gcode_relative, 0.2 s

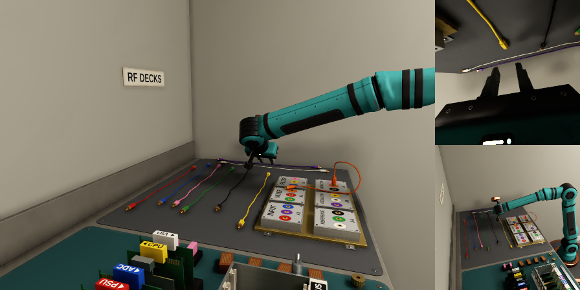R 715 -319 70, -9 -79 -61, 99 -11 0, 32. Base. Camera 520 740 342, 35 -92 -19, -93 -35 -1

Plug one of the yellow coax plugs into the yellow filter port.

G91 G1 X-0.5 Y-7.2 Z-34.4 A0.4 B-0.1 C0.0 S32.4
